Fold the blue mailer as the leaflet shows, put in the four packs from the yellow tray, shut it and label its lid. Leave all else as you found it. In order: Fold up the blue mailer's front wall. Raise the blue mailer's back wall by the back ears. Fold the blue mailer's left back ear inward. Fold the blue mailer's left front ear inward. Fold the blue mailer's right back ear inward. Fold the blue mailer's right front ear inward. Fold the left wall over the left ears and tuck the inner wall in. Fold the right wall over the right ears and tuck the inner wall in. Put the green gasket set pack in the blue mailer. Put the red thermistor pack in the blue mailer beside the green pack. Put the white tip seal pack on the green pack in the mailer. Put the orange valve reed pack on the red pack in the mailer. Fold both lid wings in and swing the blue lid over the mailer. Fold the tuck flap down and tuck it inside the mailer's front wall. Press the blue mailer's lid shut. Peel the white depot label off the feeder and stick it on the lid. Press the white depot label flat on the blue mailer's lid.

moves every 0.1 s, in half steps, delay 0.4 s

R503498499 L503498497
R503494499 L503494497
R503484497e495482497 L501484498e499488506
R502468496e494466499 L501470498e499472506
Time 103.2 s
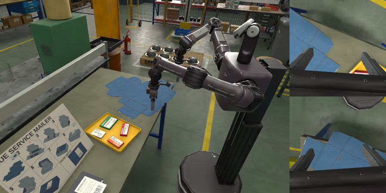C535 R566684578500600500493500400110e629592613 L516689497500600500493500400110e558604437

R501456498e495456497 L503458497e500462504
R503448499e497456497 L503448497e500458504
R503450497e497456497 L503448497e500458504
R503456497e495458497 L503456497e500462504
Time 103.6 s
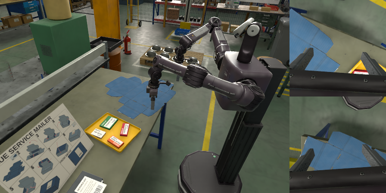C535 R566680578500600500493500400110e629589613 L516685497500600500493500400110e558600437

R503460497e495458497 L502462496e499464506
R501462498e495458497 L501462498e499464506
R503462499e494460499 L501462498e499464506
R503460497e494460499 L503462499e497464505
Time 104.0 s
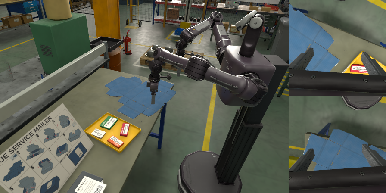C535 R566671578500600500493500400110e629582612 L517676497500600500493500400110e558592437

R503456497e495456497 L503458497e500462504
R503458497e495458497 L503458497e500462504
R503466497e492460498 L503466497e497466505
R503478499e489466499 L503478497e496474505
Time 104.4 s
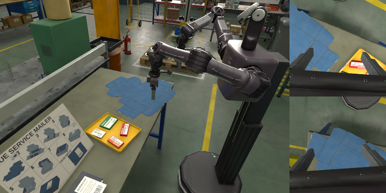C535 R566661578500600500493500400110e629571612 L516666497500600500493500400110e558582437

R501490498 L502490496
hold
hold
hold
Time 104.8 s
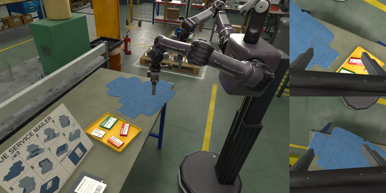C535 R567654578500600500493500400110e629564612 L517659497500600500493500400110e558575437

hold
B501500499
B505499493
B512497481
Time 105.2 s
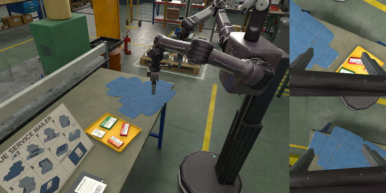C535 R566654578500600500493500400110e629562612 L516659497500600500493500400110e558573437

B520495469
B528494458
B534492449
B539490441
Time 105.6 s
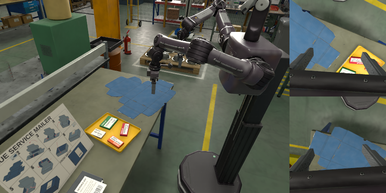C535 R567653580500600500490500400110e629562614 L515658501500600500490500400110e554573440

B542489436
B543488433
B543488432
B543488433
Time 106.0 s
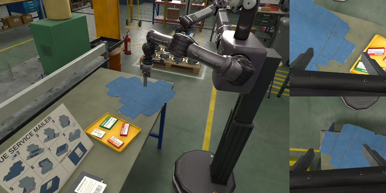C535 R566654597500600500475500403110e634562620 L503659527500600500475500403110e534574461

B541489437
B536490444
B531492452
B525494461
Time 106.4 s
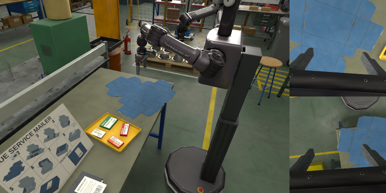C535 R572654620500600500455500411110e644562628 L496659565500600500455500411110e511573493

B518496472
B510498484
hold
hold
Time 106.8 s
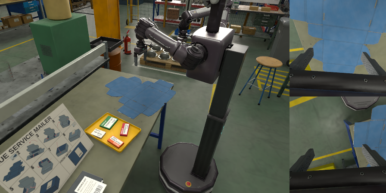C535 R579654636500600500442500418110e651562633 L495659593500600500442500419110e499573519

hold
hold
hold
hold
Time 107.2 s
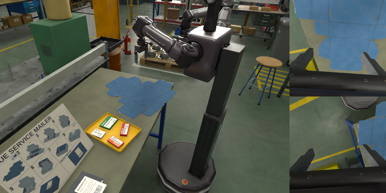C535 R581654638500600500440500420110e653562633 L495658597500600500440500420110e498573524

hold
hold
hold
R502498496
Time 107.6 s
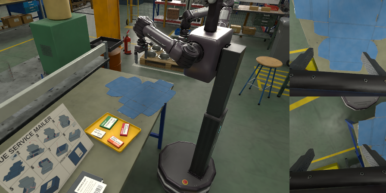C535 R581654638500600500440500420110e652562633 L495659598500600500440500420110e498573524

hold
R502502501499502502500 L501500498
R504504502496504505500
R504506500495506506500
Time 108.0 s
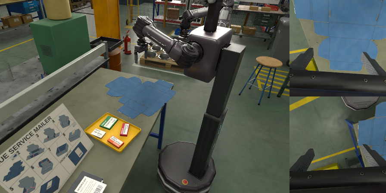C535 R581654638500600500440500420110e652562633 L495659597500600500440500420110e498573524

R505510498494506508500
R505514498491506509500e519524502
R503516499490508508500e518528504
R500520496489508510500e521542507
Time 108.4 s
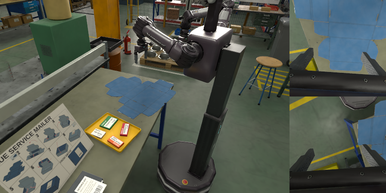C535 R581655639497600497438496422110e655566634 L495659598500600500440500420110e498573524

R496528489485508513500e525554507
R492532483484506515500
R487534476482504516500e521568507
R478536468482502516500e513574510
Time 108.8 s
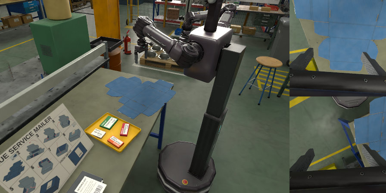C535 R582659639489599490434485426110e661574635 L495659597500600500440500420110e498573524

R469540457479500517500e502582510
R459540446477496516500
R451538435479492517500e484596510
R444536421478488519500e471584511
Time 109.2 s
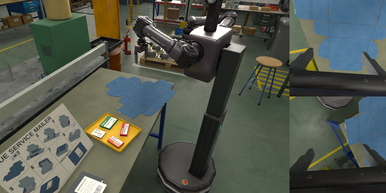C535 R578667634477595476435467432110e666589636 L496659598500600500440500420110e498573524

R434530410478482519500e455592512
R431526397479478517500e439594512
R429518388482474516500e427584510
R430512379486470516500e414572509
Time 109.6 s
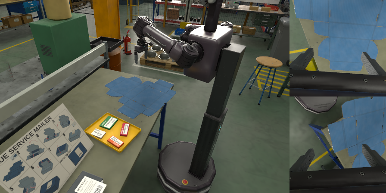C535 R567676621467585459444448436110e662608638 L495659598500600500440500420110e498573524

R436506371489464515500e402560507
R445502366493460515500e395548504
R456500367496458514500e387534501
R468500368500456513500e384522497
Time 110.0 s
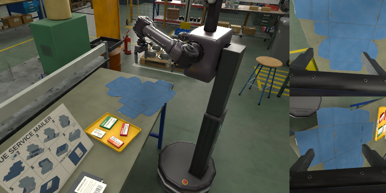C535 R551681596468574441465433435110e647627641 L495659597500600500440500420110e498573524

R483504375505456513500e383508492
R496508386510454511500e385496486
R508512398515454511500e386484480
R516518413517454510500e392474476
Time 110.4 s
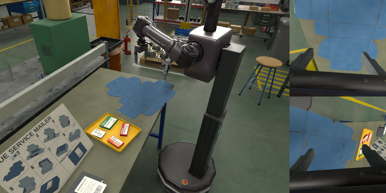C535 R540682567482569430494428431110e622635641 L495659597500600500440500420110e498573524

R522526429520456509500e396466472
R525530446523458508500e406462470
R528534464524460509500e415458465
R527538480526462510500e424454465
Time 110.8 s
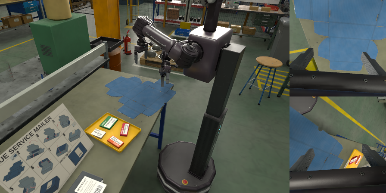C535 R541685544501575434526436428110e597632637 L495659597500600500440500420110e498573524

R524536491525466507500e432454462
R521536503525468507500e443458462
R516534512525472507500e452460465
R514530517523476506500e462464469
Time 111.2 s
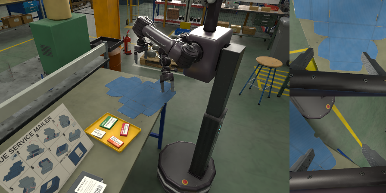C535 R547693536514586452553452430110e578623629 L495659597500600500440500420110e498573524

R510524522520478505500e469466472
R505520522518482504500e474470475
R504516520515486505500e481476480
R504512515512490503500e485480484
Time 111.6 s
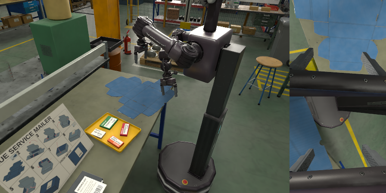C535 R550701538518595472570468436110e567614621 L495659597500600500440500420110e498573524

R504508511508494502500
R502502505504496502500
hold
hold
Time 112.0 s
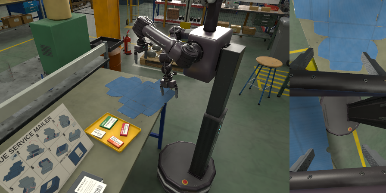C535 R551705543517597486578478441110e562609616 L495659597500600500440500420110e498573524

hold
hold
hold
R503498497
hold
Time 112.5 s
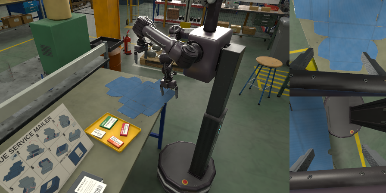C535 R551705544517598487579479442110e561608615 L495659597500600500440500420110e498573524

hold
L500518485502518501493e496492489
L500540471505540504480e488490474
L498556457508556506500e475502460
L496568447510570507500e468512450
L497578441511578505500e466520445
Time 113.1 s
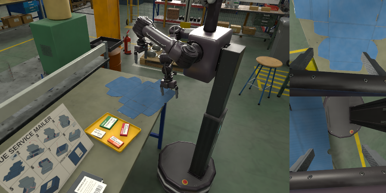C535 R551705543517598487579479442110e561608615 L495660596500600500435500424110e497572523

L497582439512582503500e467524443
L497584439514584502500e467534438
L497584441515584500500e463560432
L497580444514580498500e466576431
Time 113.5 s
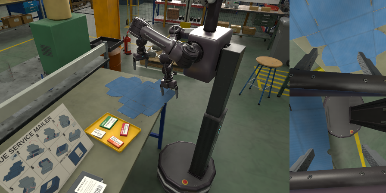C535 R551705543517598487579479442110e561608615 L494675585498600508406501465090e491574512

L498572448511574496500e477568445
L498558457508560497500e487556461
L499542469507544499500e493540472
L501522483504526500500
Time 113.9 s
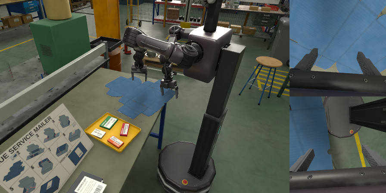C535 R551705543517598487579479442110e561608615 L493694572506598518404501528090e483585497

hold
hold
hold
hold
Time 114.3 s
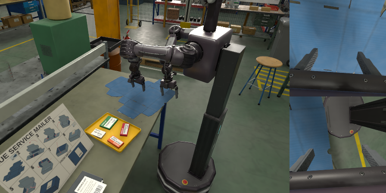C535 R551705543517598487579479442110e561608615 L492704565515597520418500558090e481593490

hold
L504498500
L506496501
hold
hold
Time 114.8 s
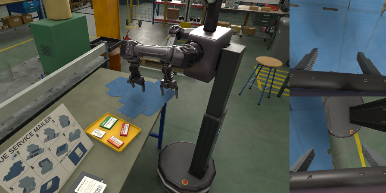C535 R551705543517598487579479442110e561608615 L492704565515597520420500559090e481594490

hold
R504504502500500500488 L502516501
R504510502500500500460 L501536503
R504516502 L503552503
R502522501502500501460 L503556503499500502500e501550516
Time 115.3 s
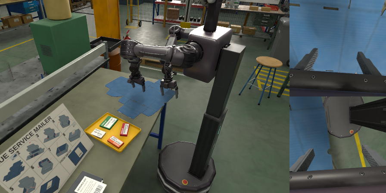C535 R551705543517598487579479442110e561608615 L492704565515597520420500559090e481594490

R502526501502500501460 L503550503
R504524502500500500460 L502536501
R504524502500500500460 L502522501
R504524502500500500460e500506496 L503522499
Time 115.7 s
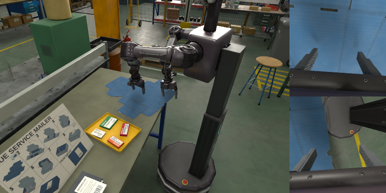C535 R551707543517598487579479442091e561609615 L492711566515597520420501559090e481598492

R501520503500502500466
R498514504
hold
hold
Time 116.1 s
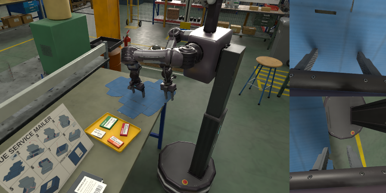C535 R551713543517598488579479442034e561613614 L492718566514597520420500559090e482604494

hold
R502498501
hold
R500498504
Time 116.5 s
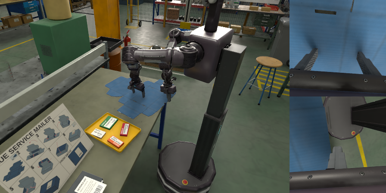C535 R551716543517598488578479442000e561614613 L492718566514597519420500559090e482604494

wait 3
R500506500499498502500 L503522499
R500512500
R500514500
R499514502498500499500
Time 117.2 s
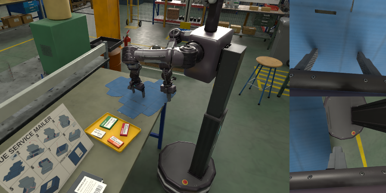C535 R551716544517598488578479442000e561614614 L492718566514597519420500559090e482604495

R499510502
R499506502
R492504507
R485500513
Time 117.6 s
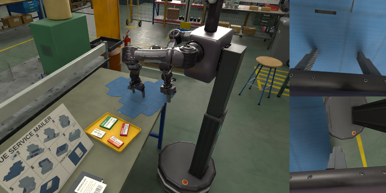C535 R551719544517598488579479442000e561616613 L492718566514597519420500559090e482604495

R488496512504500506500
R490490508508500512500
R490484507513500519500 L506524496500500500500
R490480507517500525500
